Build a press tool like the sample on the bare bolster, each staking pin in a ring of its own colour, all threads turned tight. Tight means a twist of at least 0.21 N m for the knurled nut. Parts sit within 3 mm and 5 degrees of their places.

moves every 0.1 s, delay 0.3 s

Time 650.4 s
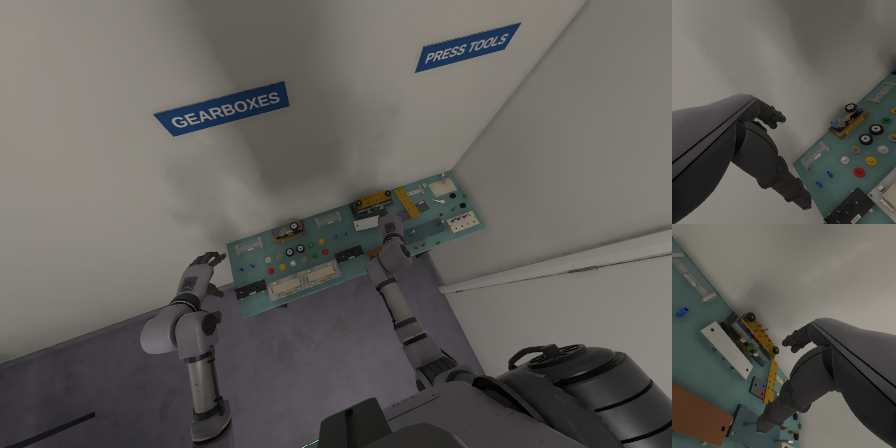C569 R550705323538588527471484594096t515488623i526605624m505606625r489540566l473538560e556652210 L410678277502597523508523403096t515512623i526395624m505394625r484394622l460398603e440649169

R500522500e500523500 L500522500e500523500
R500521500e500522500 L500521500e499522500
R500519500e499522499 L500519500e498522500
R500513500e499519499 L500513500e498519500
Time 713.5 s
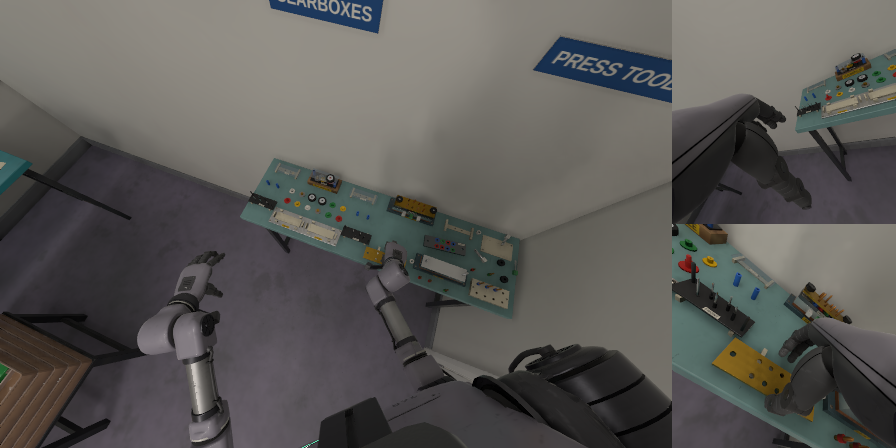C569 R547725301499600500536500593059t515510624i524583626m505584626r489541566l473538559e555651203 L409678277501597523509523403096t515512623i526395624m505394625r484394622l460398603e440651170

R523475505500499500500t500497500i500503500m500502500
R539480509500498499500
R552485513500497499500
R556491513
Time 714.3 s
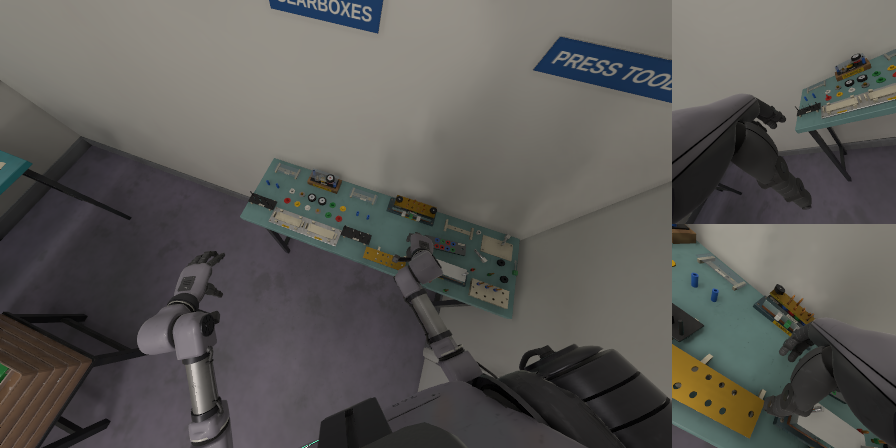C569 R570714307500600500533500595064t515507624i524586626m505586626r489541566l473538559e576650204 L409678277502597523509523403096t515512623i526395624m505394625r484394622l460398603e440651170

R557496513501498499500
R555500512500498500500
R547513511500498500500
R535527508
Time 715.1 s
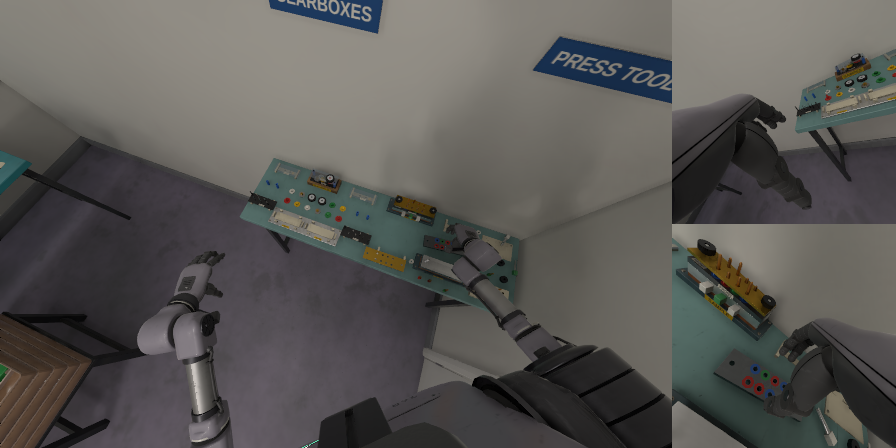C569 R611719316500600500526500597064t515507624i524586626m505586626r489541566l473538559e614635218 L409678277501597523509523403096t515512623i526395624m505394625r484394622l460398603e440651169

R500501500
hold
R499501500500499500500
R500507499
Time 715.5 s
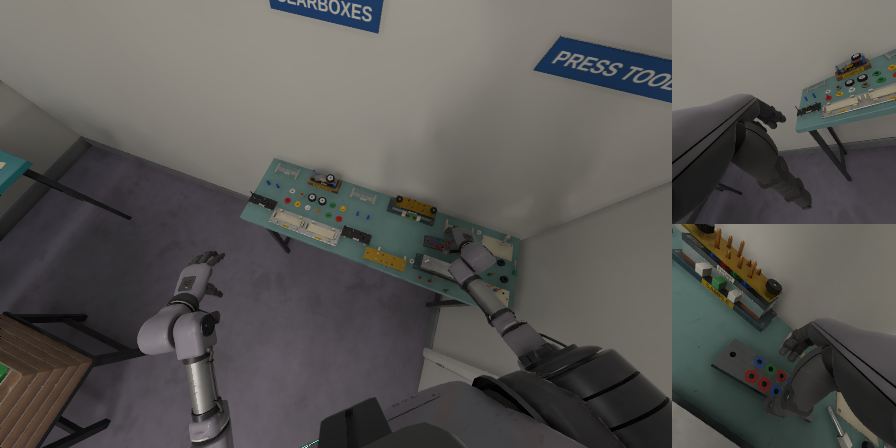C569 R612726316500600500526500597064t515507624i524586626m505586626r489541566l473538559e609639220 L409678277501597523509523403096t515512623i526395624m505394625r484394622l460398603e440651170

R500514499
R499515500
R499512500
R500506500
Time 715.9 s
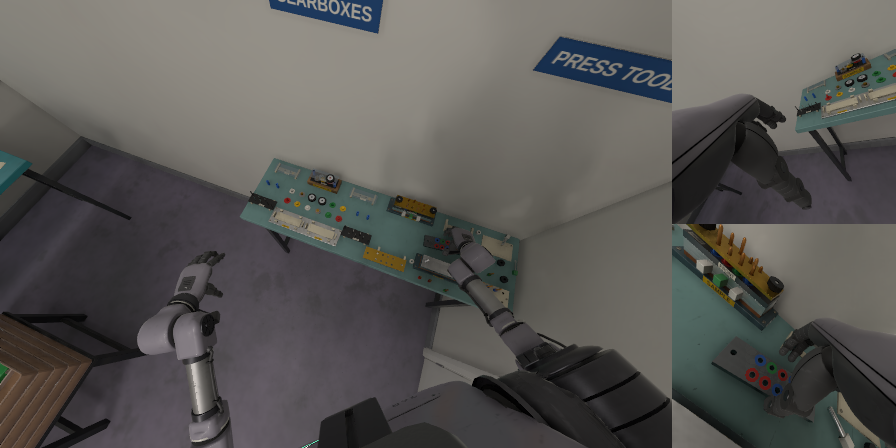C569 R612728316500600500525500597064t515507624i524586626m505586626r489541566l473538559e608640221 L409678277501597523509523403096t515512623i526395624m505394625r484394622l460398603e440651170

hold
Rm500501500
Rt500503500i500499500m500498500
Rt500506500i500496500m500495500
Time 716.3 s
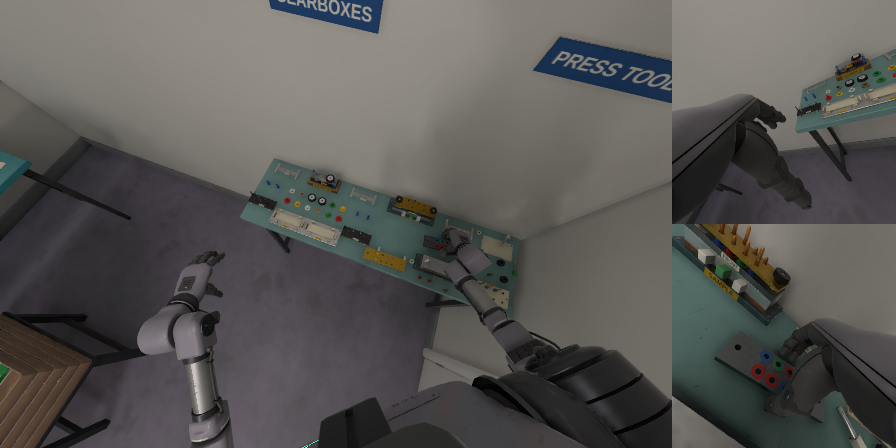C569 R611732316500600501525499597064t515507624i524586626m505585625r489541566l473538559e605642222 L409678277501597523509523403096t515512623i526395624m505394625r484394622l460398603e440651170

Rt500509500i499492500m500491500
Rt500512500i499490500m500489500
Rt500512500i499489500m500489500
Ri500495500m500501500
Rt501500500i500499500m500499500
Rt502515498i499492499m500492498r500500499l500500499
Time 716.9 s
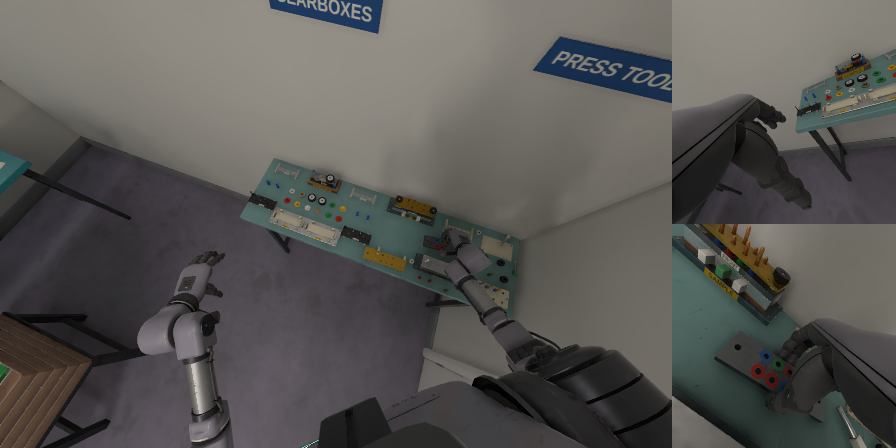C569 R611732316500600500525500597050t514513624i523580626m505577625r489541566l473538559e605642222 L409678277502597523509523403096t515512623i526395624m505394625r484394622l460398603e440651170

Rt503530493i499484497m500483495r500500497l500500497
Rt504541486i498478494m500479492
Rm500480493r500500497l500500498
Rt504542486i498478494m500478493r500500497l500500498
Rl500500498
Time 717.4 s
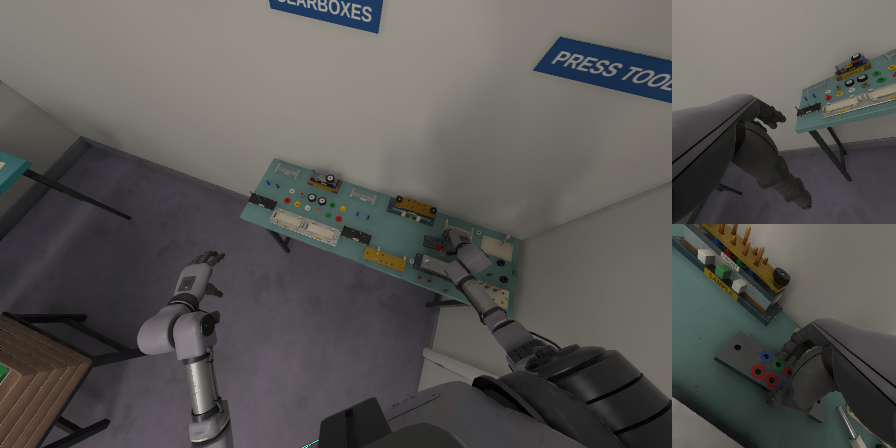C569 R611732316500600500525500597045t515515625i523575626m505575625r489541564l473538558e605642222 L409678277501597523509523403096t515512623i526395624m505394625r484394622l460398603e440651170

Rr500500497l500500498
hold
R501499499t504539487i498479495m500480493r500501497l500501498
R501488499500498500500
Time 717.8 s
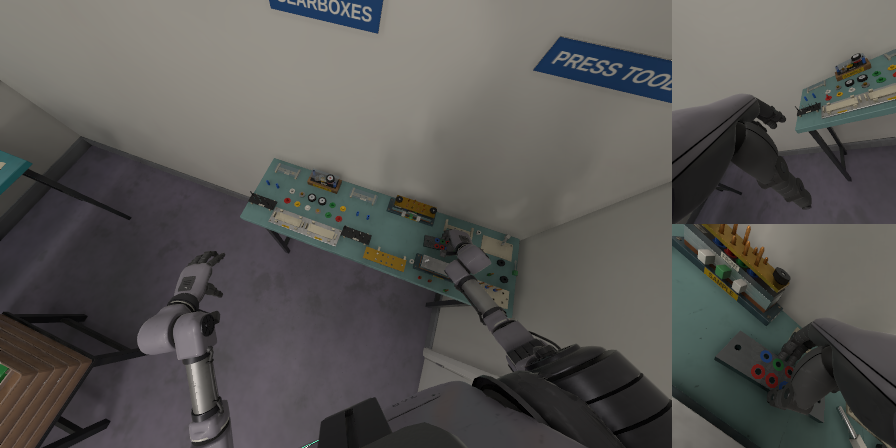C569 R611732316500600500525500597044t514516624i523575625m505575625r489541561l473538555e605642222 L409678277501597523509523403096t515512623i526395624m505394625r484394622l460398603e440651170

R500475498500495500500t504538488i498480495r500501498l500501498
R500464498500489500500m500481493r500501499
R500460497500484500500t504537489i499481495r500501499l500501499
R499463495500480500500t504536490m500481494l500501499
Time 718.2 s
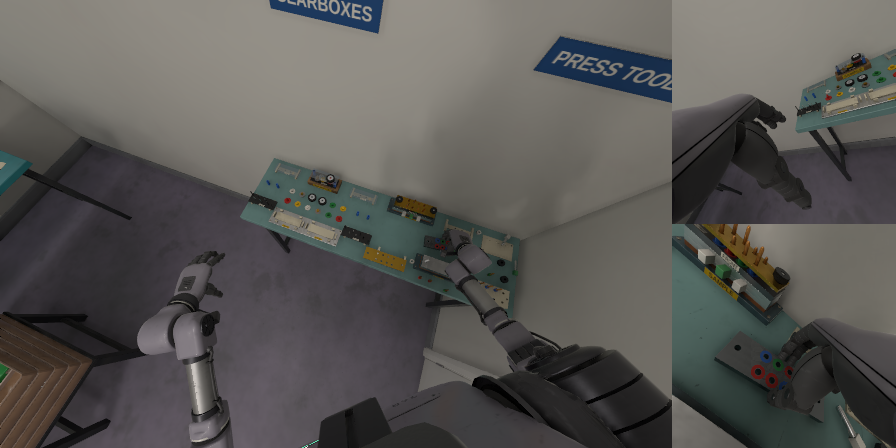C569 R611731315500600500525500597044t514516624i523575626m505575625r488541557l473539553e606642221 L409677277501597523509523403096t515512623i526395624m505394625r484394622l460398603e440651170

R498468495500480500500
R497477495500480500500
R497483495500479500500t504535490i499482496m500482494
R498489495500479501500t504534490i499483496
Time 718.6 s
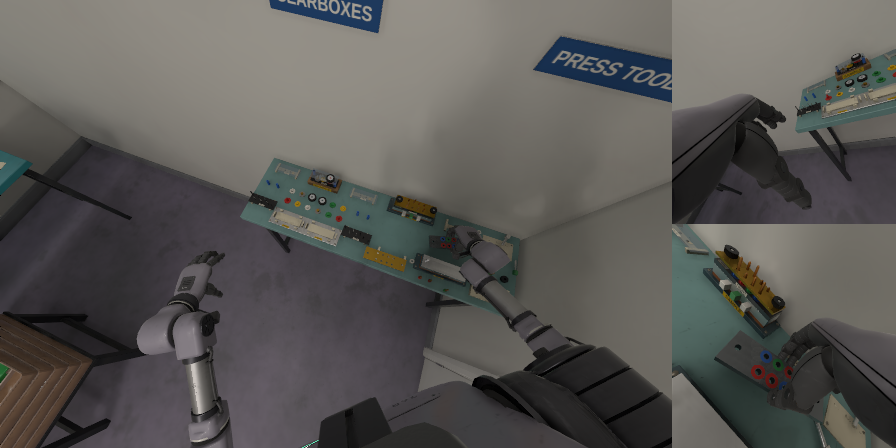C569 R611717314500600500505500600044t514516624i523575625m505575625r488543556l472540551e620630218 L409677277502597523509523403096t515512623i526395624m505394625r484394622l460398603e440651170

R499492495500480501500
R499495495500481500500
R498496494500480500500t504535490i499482496
R498497495499480500500
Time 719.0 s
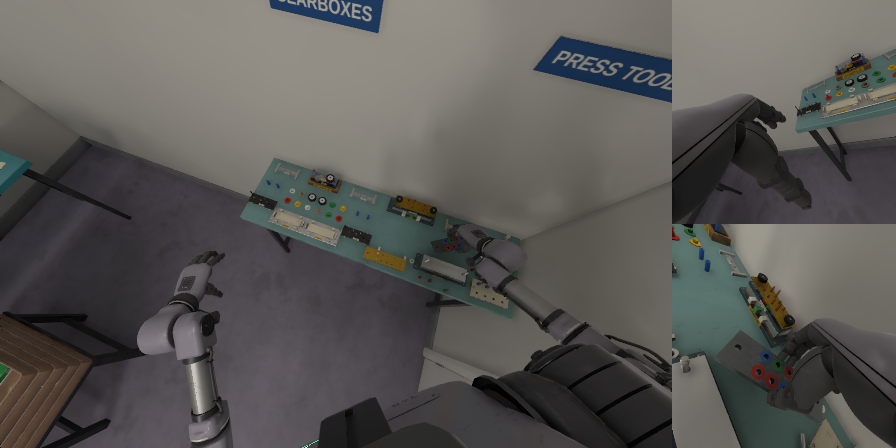C569 R610710311500600500476500597044t514516624i523574625m505575626r488543556l472540551e630619220 L409677277502597523509523403096t515512623i526395624m505394625r484394622l460398603e440651170

R499498495499479500500
R499498495499479500500
R499498494500480500500
R499498494500480500500
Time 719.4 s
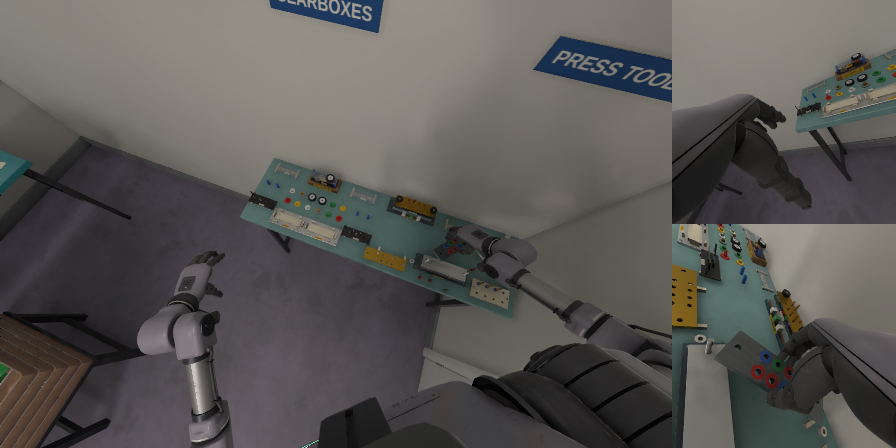C569 R609709309500600500451499587044t514516624i523575625m505575626r488543556l472540551e635611226 L409677277501597523509523403096t515512623i526395624m505394625r484394622l460398603e440651170

R499499494500479500500
R498498495499479500500
R498498495499480500500
R498498495500480500500
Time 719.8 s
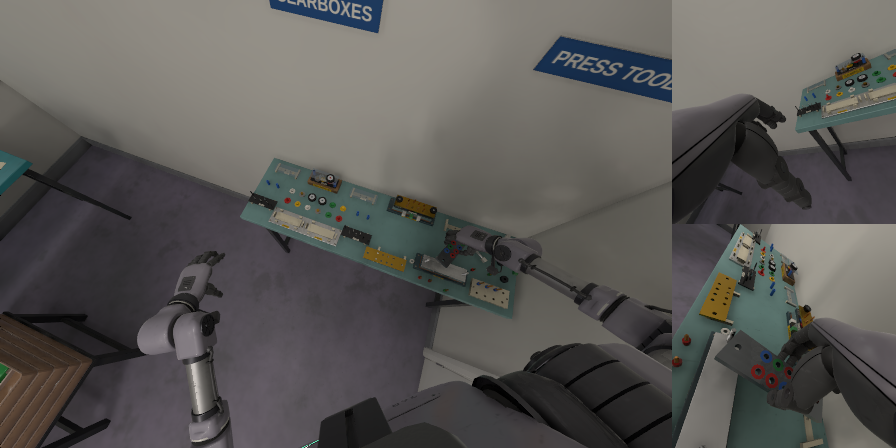C569 R609709306500600501428500569044t514516624i523575625m505575626r488543556l472540551e638604233 L409678277501597523509523403096t515512623i526395624m505394625r484394622l460398603e440651170

R499498494500480500500
R499498494500480500500
R498498495499480500500
R498499495499480500500
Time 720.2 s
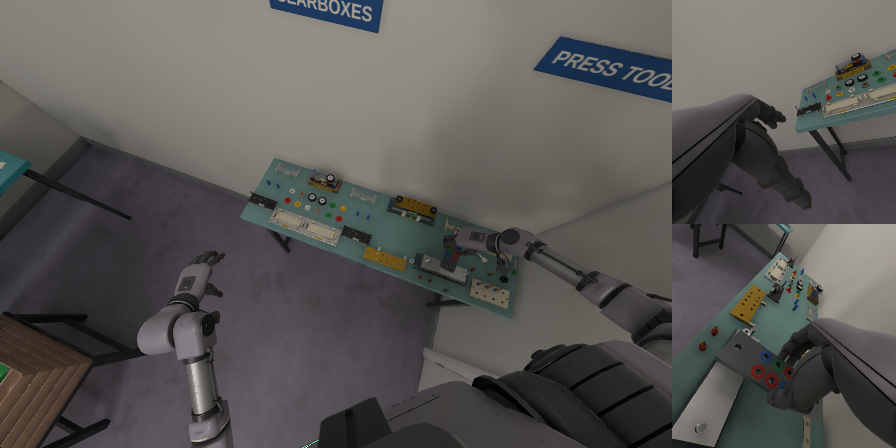C569 R608709304500600500411500546044t514516624i523575626m505575626r488543556l472540551e638605237 L409678277501597523509523403096t515512623i526395624m505394625r484394622l460398603e440651170

R498499495500480500500
R499498494500480500500
R499498494500480499500
R499498495500480500500
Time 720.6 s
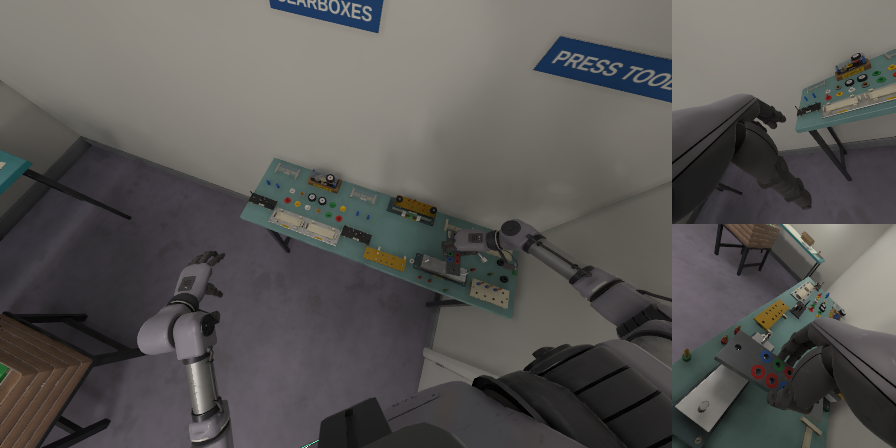C569 R607709302500600500402500519044t514516624i523575626m505575626r488543556l472540551e636608239 L409677277501597523509523403096t515512623i526395624m505394625r484394622l460398603e440651170

R498499495500480500500
R498498495500480500500
R498498495500480499500
R499498494500480499500
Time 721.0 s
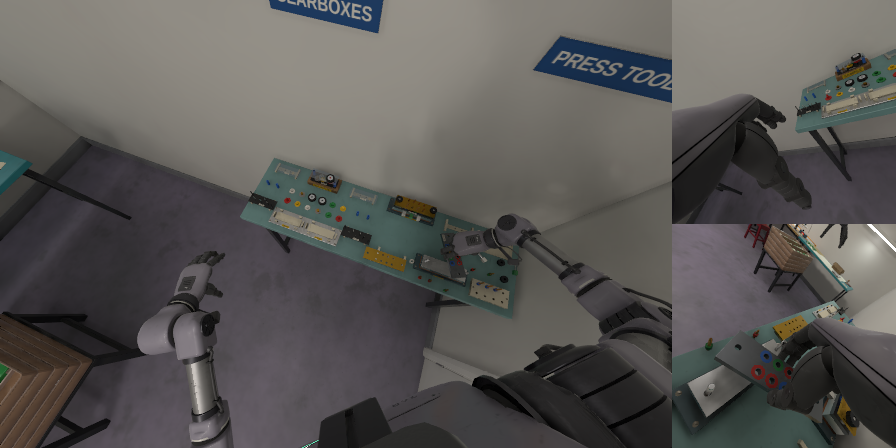C569 R606709299500600500400500490044t514516624i523575626m505575626r488543556l472540551e633613240 L409678277501597523509523403096t515512623i526395624m505394625r484394622l460398603e440651170

R498498494500480500500
R498498495500480500500
R498498495499480500500
R498498495499480500500
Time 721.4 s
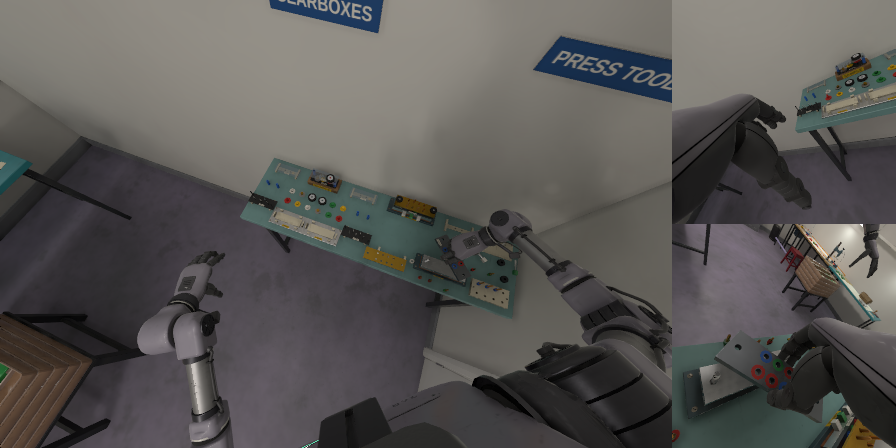C569 R605709297500600500407500463044t514516624i523575626m505575626r488543556l472540551e630618241 L409678277501597523509523403096t515512623i526395624m505394625r484394622l460398603e440651170

R498498494500480500500
R498498494500480500500
R499499494500481499500
R498499495500480499500
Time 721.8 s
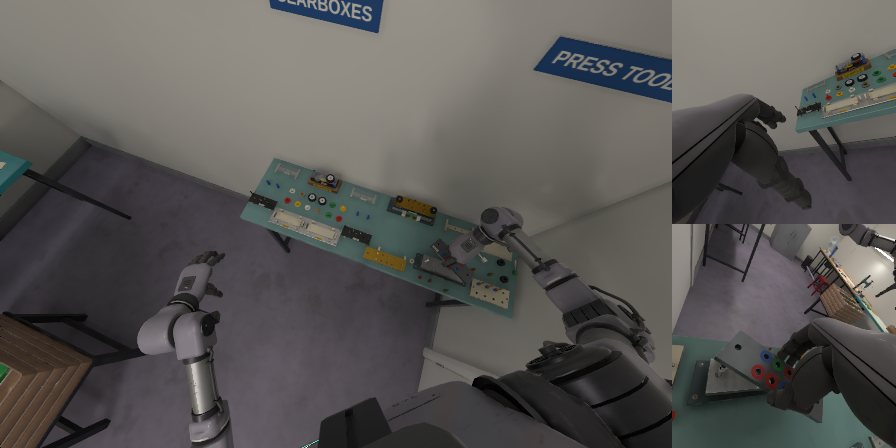C569 R604709294500600500422499438044t514516624i523575626m505575626r488543556l472540551e625623242 L409678277501597523509523403096t515512623i526395624m505394625r484394622l460398603e440651170

R498499495500480500500
R498500494500480500500
R499501495500482500500
R499501497500488500500
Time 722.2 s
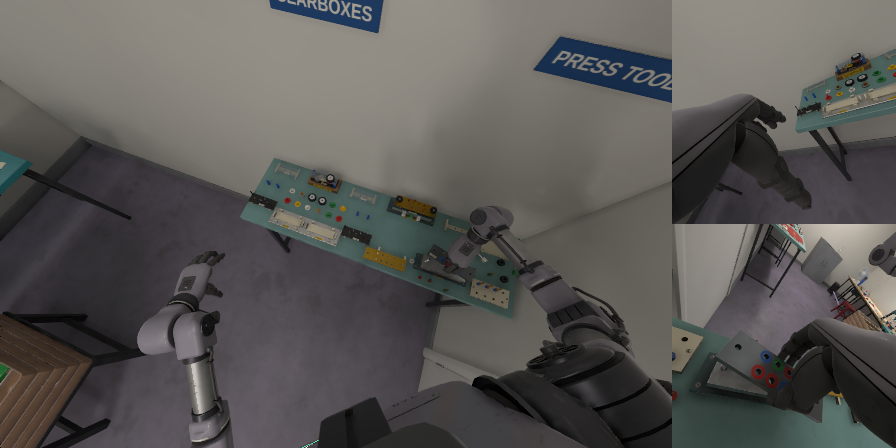C569 R604709292500600500442500419044t514516624i523575626m505575626r488543556l472540551e621628241 L409678277501597523509523403096t515512623i526395624m505394625r484394622l460398603e440651170

hold
hold
R501498500
hold
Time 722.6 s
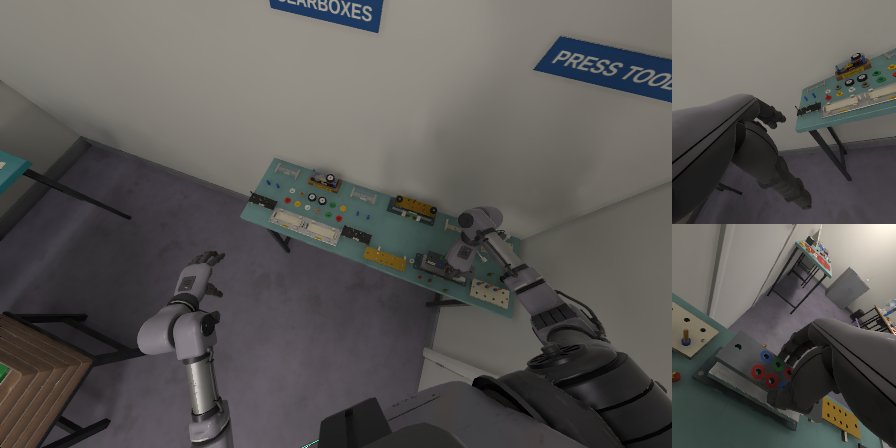C569 R603710290499600500463500407044t514516624i523575626m505575626r488543556l472540551e616633240 L409677277501597523509523403096t515512623i526395624m505394625r484394622l460398603e440651170

hold
R501501500500500501500
R502505499501500503500
R501507499
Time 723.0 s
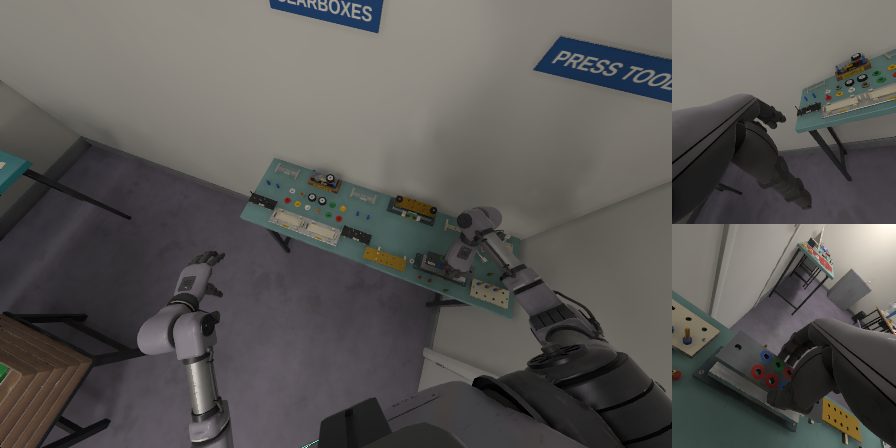C569 R603710290500600500464500407044t514516624i523575626m505575626r488543556l472540551e616633240 L409678277501597523509523403096t515512623i526395624m505394625r484394622l460398603e440651170

R501506500
R500504501
hold
hold
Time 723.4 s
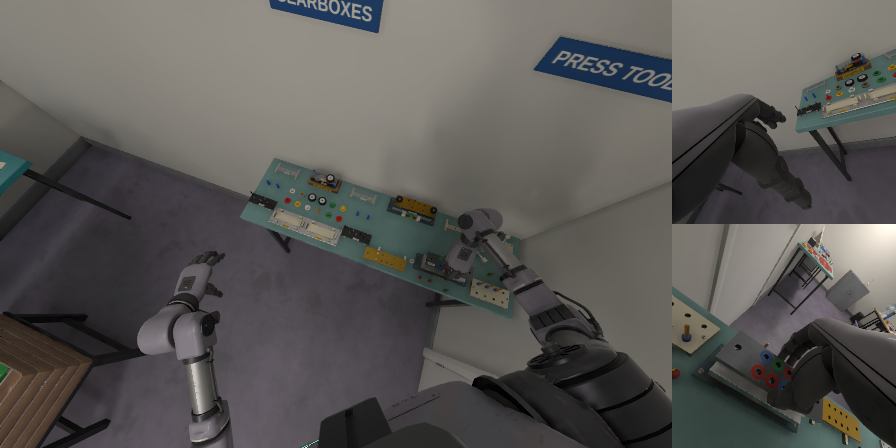C569 R603712289497600501464500407044t514516624i523575626m505575626r488543556l472540551e616633240 L409678277501597523509523403096t515512623i526395624m505394625r484394622l460398603e440651170

hold
hold
R500501501
R501503501
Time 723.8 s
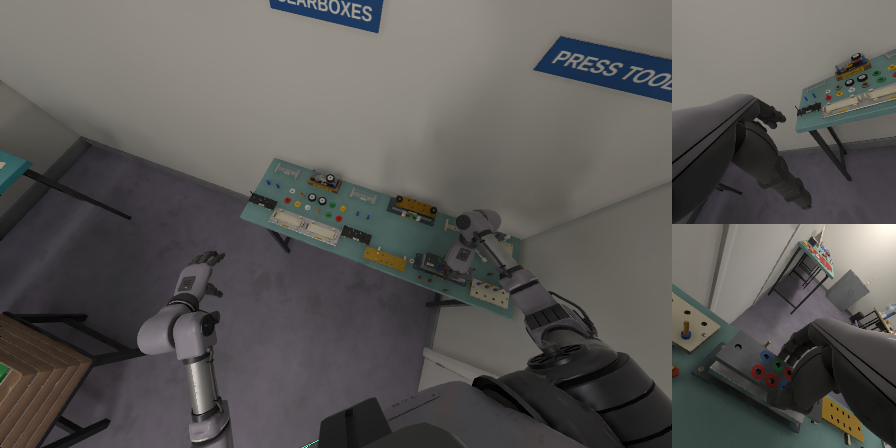C569 R603713289497600501464500407044t514516624i523575626m505575626r488543556l472540551e614634240 L409678277501597523509523403096t515512623i526395624m505394625r484394622l460398603e440651170

R500505501
R500504500
R500502500
hold
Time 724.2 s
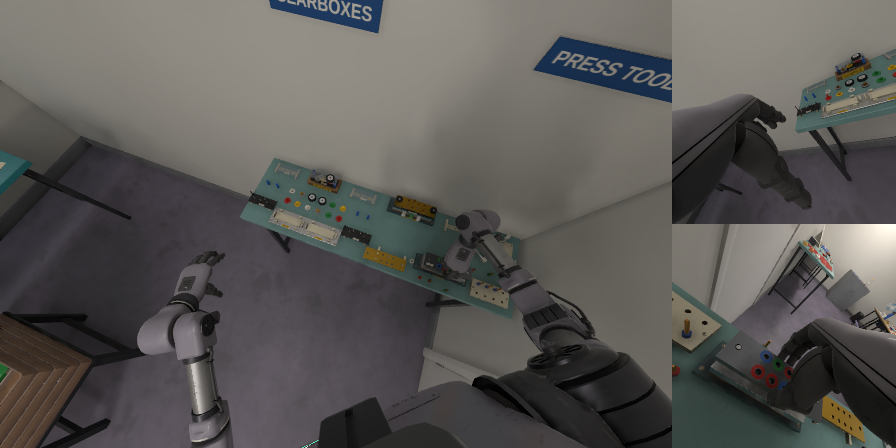C569 R603714290497600501464500407044t514516624i523575626m505575626r488543556l472540551e614635241 L409678277501597523509523403096t515512623i526395624m505394625r484394622l460398603e440651170

hold
R500500500
hold
R499500499
hold
R500500499
R502499499
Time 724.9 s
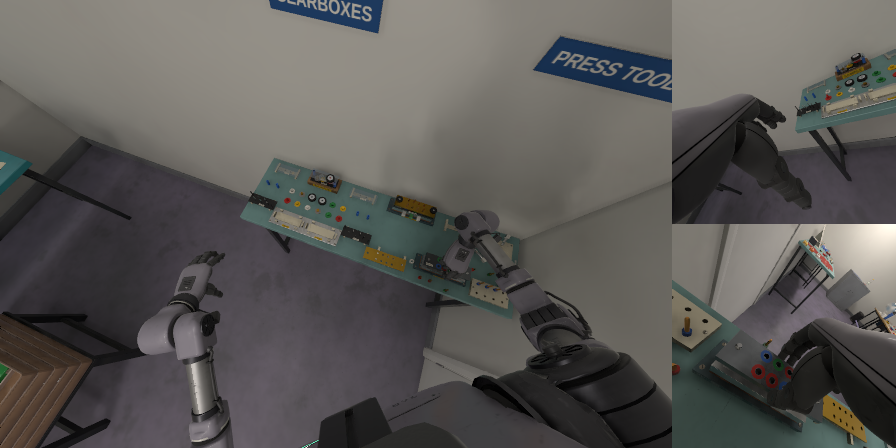C569 R603715290497600501464500407044t514516624i523575625m505575626r488543556l472540551e613636241 L409678277501597523509523403096t515512623i526395624m505394625r484394622l460398603e440651170

R502498500
R502498501
hold
R502498502
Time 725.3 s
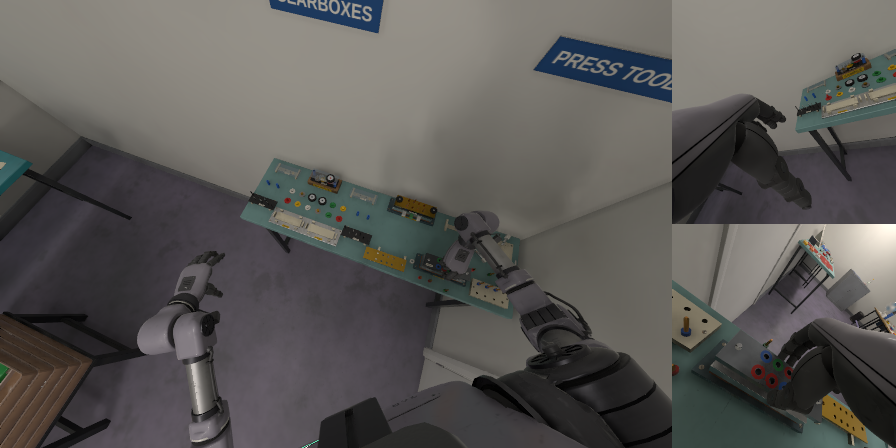C569 R603716289497600501464500407044t514516624i523574626m505575626r488543556l472540551e613636240 L409677277501597523509523403096t515512623i526395624m505394625r484394622l460398603e440651170

hold
R501498502
R500498502
R499498502
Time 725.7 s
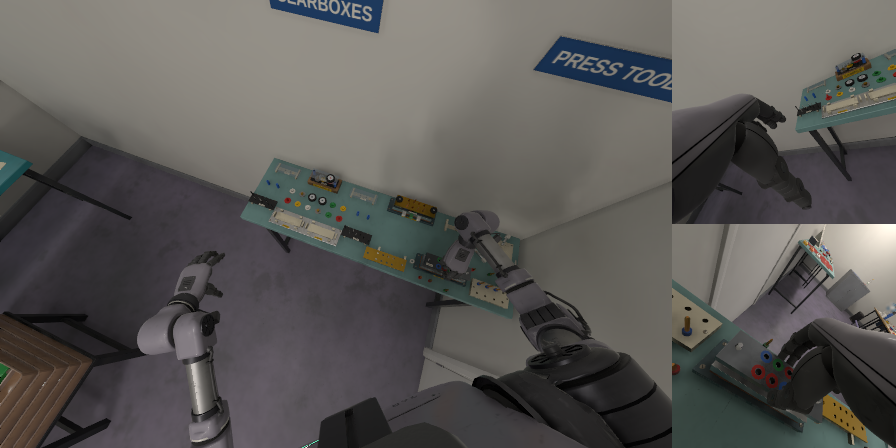C569 R603716290497600501464500407044t514516624i523575626m505575626r488543556l472540551e613636241 L409677277501597523509523403096t515512623i526395624m505394625r484394622l460398603e440651170

R499498501
hold
R500498500
R500499499
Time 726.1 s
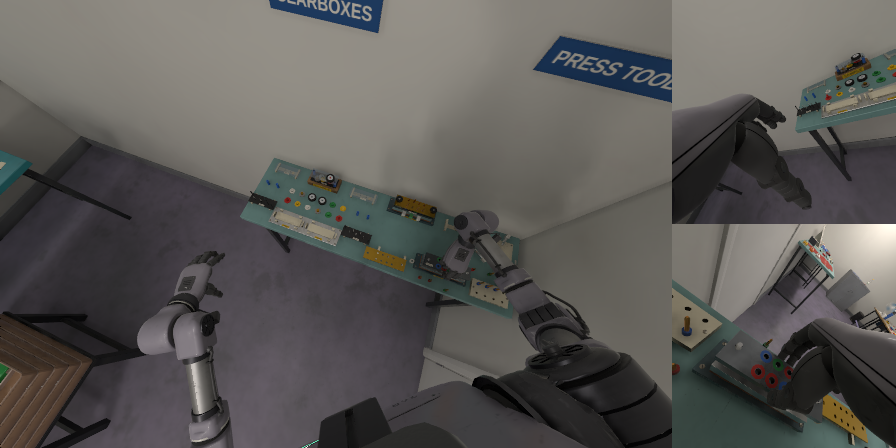C569 R603716290497600501464500407044t514516624i523575626m505575626r488543556l472540551e612636241 L409678277501597523509523403096t515512623i526395624m505394625r484394622l460398603e440651170

hold
R501499499
hold
R501498501
hold
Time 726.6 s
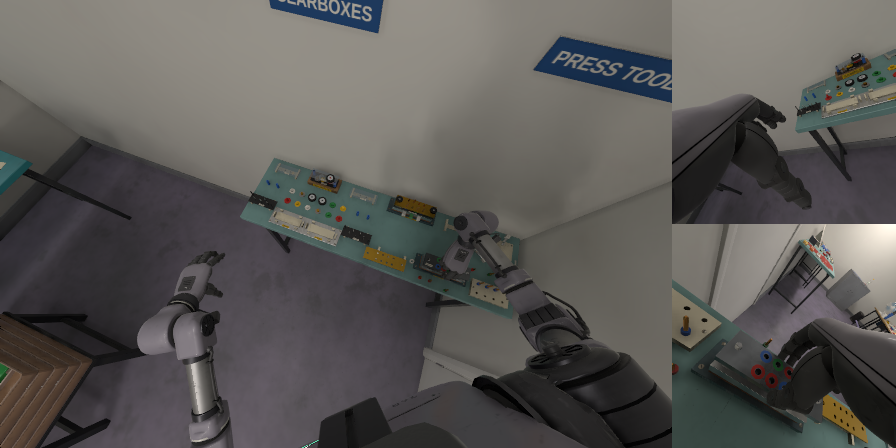C569 R603716289497600501464500407044t514516624i523575626m505575626r488543556l472540551e612636241 L409678277501597523509523403096t515512623i526395624m505394625r484394622l460398603e440651170

hold
hold
R501505501
R501510501
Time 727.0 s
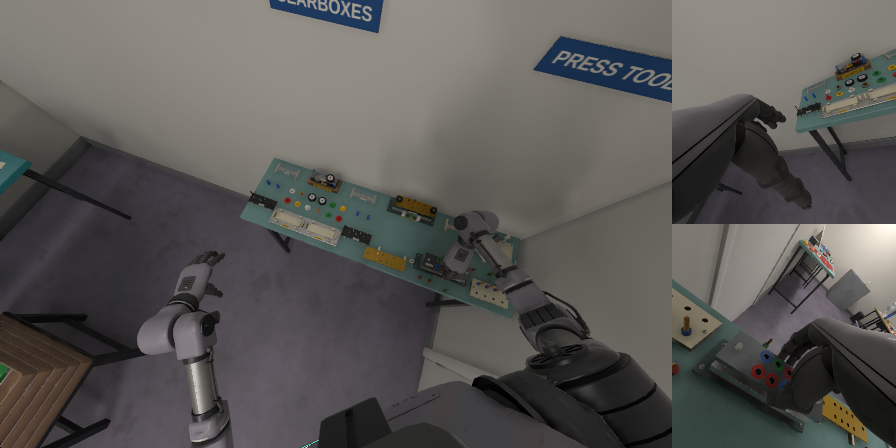C569 R603716290497600501464500407044t514516624i523575626m505575626r488543556l472540551e612636241 L409677277501597523509523403096t515512623i526395624m505394625r484394622l460398603e440651170

R500512500
R500508500
R501504500500500500500
hold
hold
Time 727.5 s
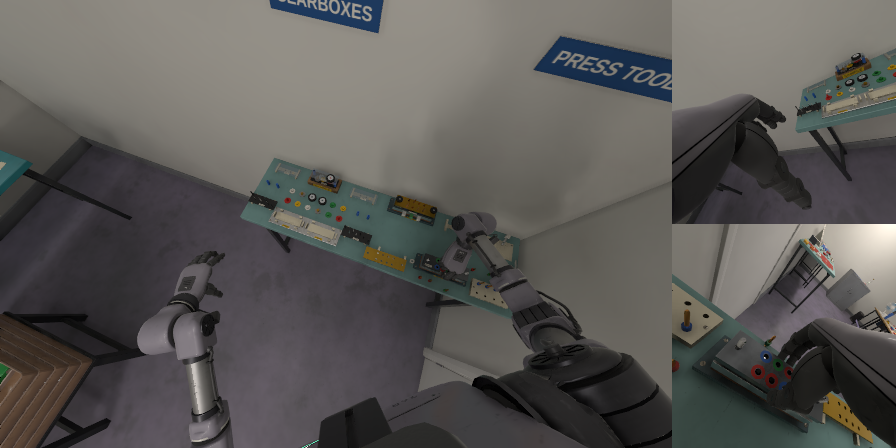C569 R603720290497600501464500407044t514516624i523575626m505575626r488543556l472540551e609638242 L409678277501597523509523403096t515512623i526395624m505394625r484394622l460398603e440651170

R500500501t503526494i499487497m500486495
Rt501509499i500496500m500495499
Rt500499500i500501500m500501500
hold
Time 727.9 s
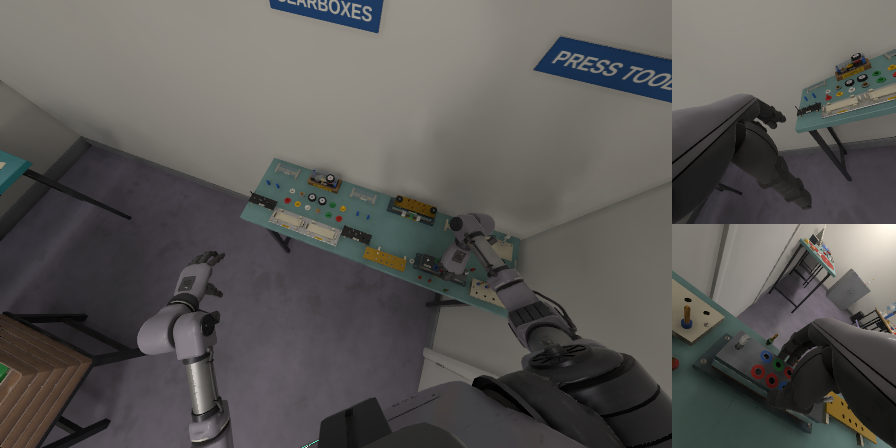C569 R603721289497600501464500407044t514516624i523575626m505575626r488543556l472540551e608639242 L409678277501597523509523403096t515512623i526395624m505394625r484394622l460398603e440651170

hold
Rt500499500i500501500m500501500
Rt500497500i500503500m500502500
Rt500495500i501506500m500506500r500499503l500499502
Ri501507500m500507500r500498506l500499504
Rt501498500i500504500m500504500r500498506l500499504
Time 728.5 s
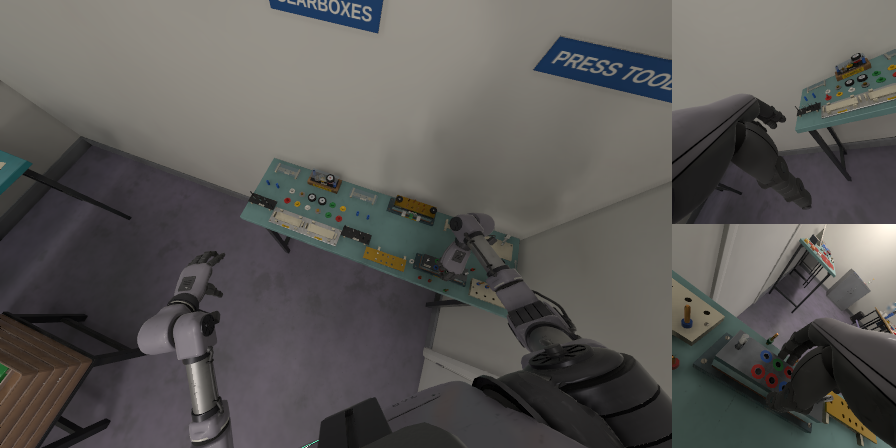C569 R603721290497600501464500407049t514513624i523577626m505577626r488543556l472540551e608639242 L409678277501597523509523403096t515512623i526395624m505394625r484394622l460398603e440651170

R500499500t501500500r500499505l500499505
R500493500r500499504l500499504
R500488500t500501500r500500503l500499503
R501490500i500499500r500500502l500500502
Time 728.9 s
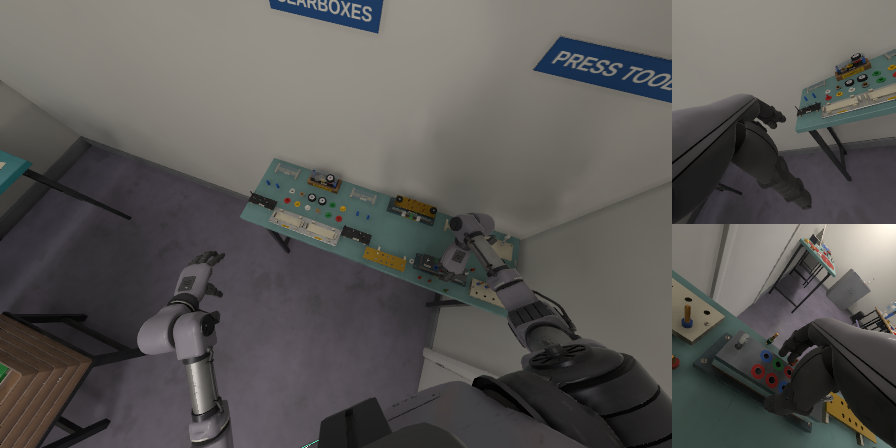C569 R603721290497600501464500407060t514509625i524584626m505584626r489541561l473539554e608639242 L409678277501597523509523403096t515512623i526395624m505394625r484394622l460398603e440651170

Rl500500501
hold
hold
R500490500
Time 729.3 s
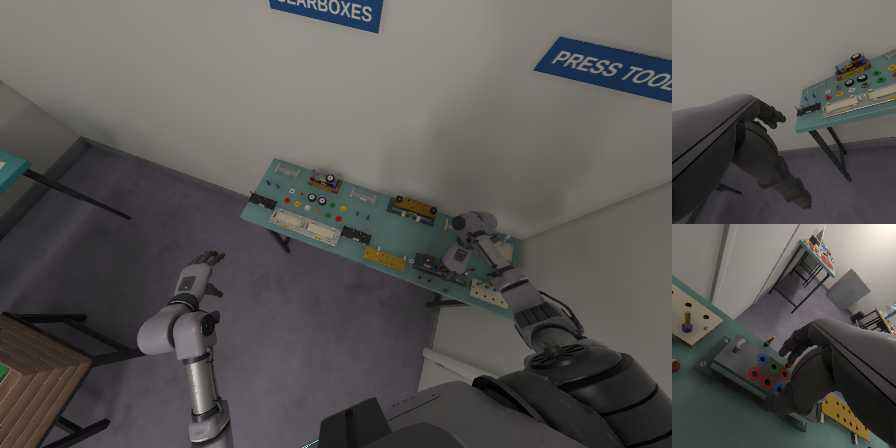C569 R603718290497600501464500407059t515510624i524584626m505584626r489540565l473538559e611637241 L409678277502597523509523403096t515512623i526395624m505394625r484394622l460398603e440651170

R500482500
R501484500
hold
hold
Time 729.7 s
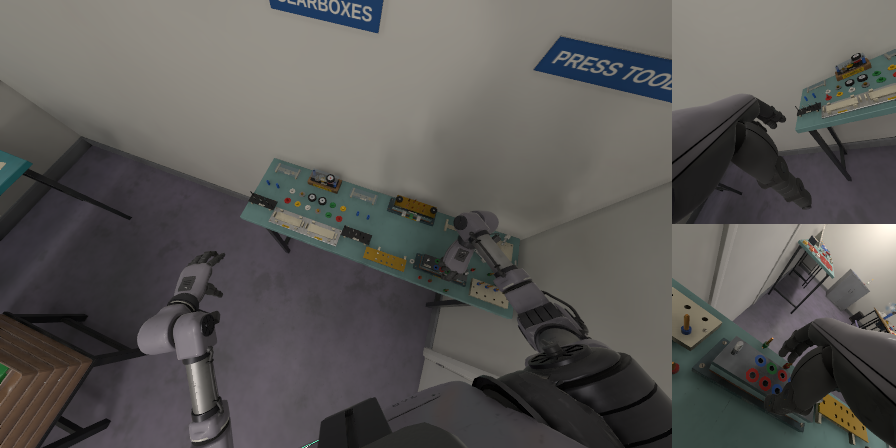C569 R603715290497600501464500407059t515510624i524583626m505584626r489540566l473538559e612636241 L409677277501597523509523403096t515512623i526395624m505394625r484394622l460398603e440651170

hold
Rm500500499
Rt500498500i500503500m500495498
Rt500491501i501510501m500481489
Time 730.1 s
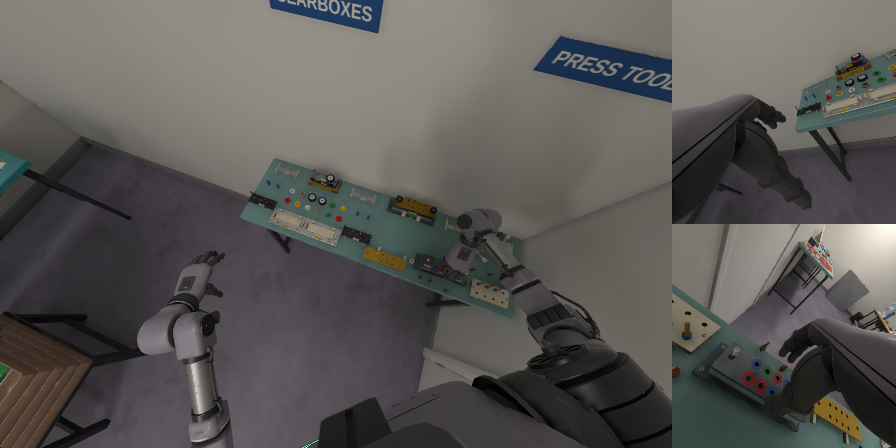C569 R603713290497600501464500407059t515510624i524583626m505584626r489540566l473538559e615634240 L409678277501597523509523403096t515512623i526395624m505394625r484394622l460398603e440651170

Rt500484500i502516500m500464469
Rt500482498i501516499m500468460
Rt500487498i501511498m500483464
hold
Rm500499492
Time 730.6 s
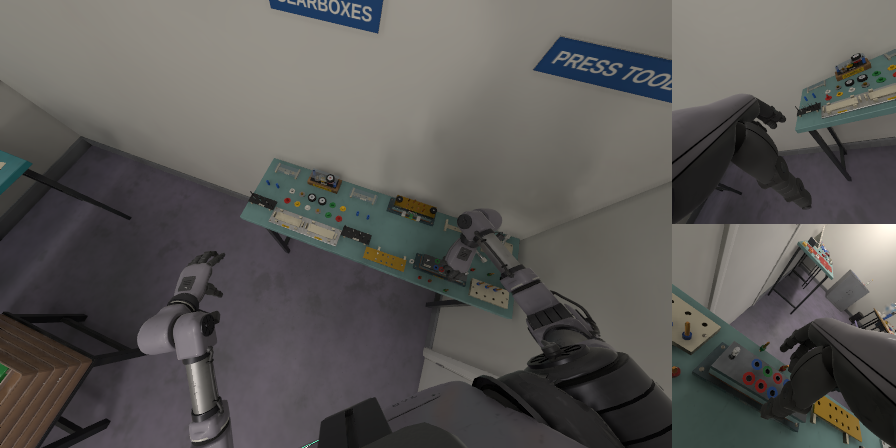C569 R603713290497600501464500407063t515497625i525597626m505552603r489540566l473538559e615634240 L409678277501597523509523403096t515512623i526395624m505394625r484394622l460398603e440651170

Rm500500497
hold
hold
hold
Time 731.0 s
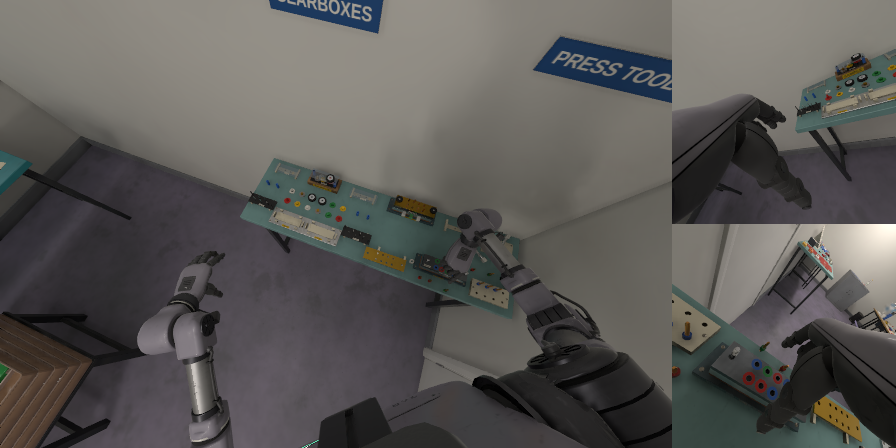C569 R603713290497600501464500407071t515488623i526603625m505543575r489540566l473538559e615634240 L409678277501597523509523403096t515512623i526395624m505394625r484394622l460398603e440651170

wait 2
R497501501500501500500t500507501i500499500
R494501502500502500500t500510501i499495500
R490501503500502500500t500512501i499493500
R488501504500502500500t500511501i499493499
R484503505500503500500t500511500
R482504506500504499500t500511500i499495499
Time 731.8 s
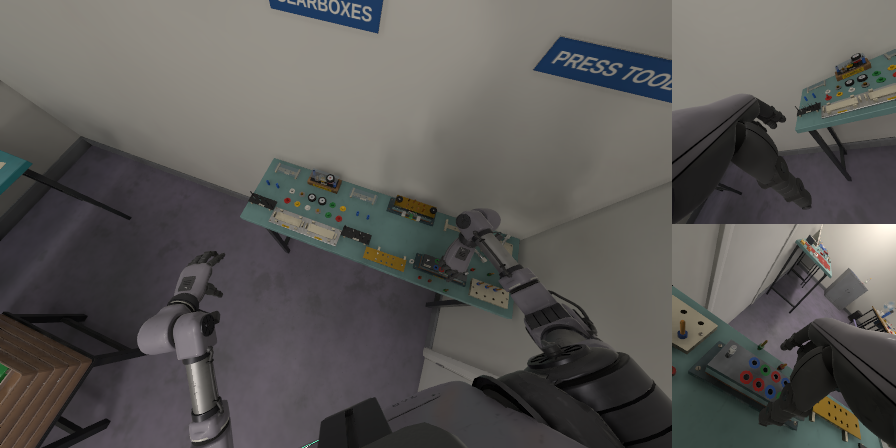C569 R602713290497600501462500407059t515496624i525596627m505543574r489540566l473538559e614634241 L409678277501597523509523403096t515512623i526395624m505394625r484394622l460398603e440651170

R480503507500505499500t500511500i499493500
R480503507500505499500t500511500i499491500
R480503506499504500500t500510500i499490500
R480503506499504500500t500508500i499489500
